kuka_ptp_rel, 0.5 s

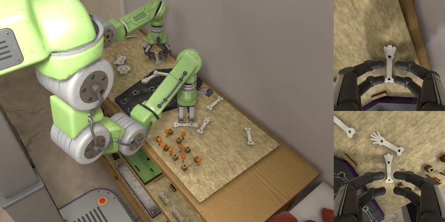R joints -14 -9 46 76 119 149 -101, 470 -104 70, 0 0 -100, -59 -81 0, 16, tips 18 -16 131, 18 16 130, -18 16 130, -18 -16 130. L joints 12 40 8 44 143 112 -75, 637 310 25, 0 0 -100, 89 -45 0, 19, tips 18 18 130, 18 -17 130, -18 -17 130, -18 17 131. Torso joints 779. Base. Camera -52 -669 893, 42 55 -72, 80 -60 2

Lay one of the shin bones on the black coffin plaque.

R: GRIP(16.3)
L: PTP_REL {A1 -0.08, A2 1.27, A3 -2.32, A4 -1.82, A5 2.05, A6 -4.07, A7 2.13}
L: GRIP(9.5)
L: SET_thumb({thumb_x 0.0, thumb_y -5.3, thumb_z 0.0})
L: SET_index({index_x 0.0, index_y 4.3, index_z 0.1})
L: SET_middle({middle_x 0.0, middle_y 4.5, middle_z 0.1})
L: SET_ring({ring_x 0.0, ring_y -4.4, ring_z 0.1})
